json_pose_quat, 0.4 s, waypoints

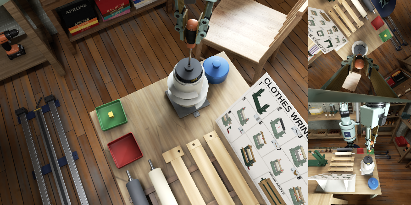R 851 349 433, 0 0 -100, -69 72 0, 31. Camera 599 -61 1034, 10 40 -91, 90 -42 -8
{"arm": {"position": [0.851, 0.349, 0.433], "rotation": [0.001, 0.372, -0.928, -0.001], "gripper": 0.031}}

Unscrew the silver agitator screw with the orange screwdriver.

{"arm": {"position": [0.850, 0.350, 0.430], "rotation": [0.001, 0.654, -0.756, -0.001], "gripper": 0.000}}
